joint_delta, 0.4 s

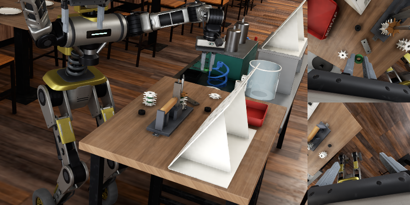R joints 152 25 -137 59 -39 110 -161, 445 -260 366, 0 0 -100, 0 -100 0, 110. L joints 118 48 -103 83 -73 99 -3, 485 285 162, 0 0 -100, -61 -80 0, 22. Torso joints 319. Base. Camera 1618 -905 741, -70 58 -42, 60 80 10

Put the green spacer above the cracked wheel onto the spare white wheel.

R500500500500500500500500 L481620455514447464387498 B500500500
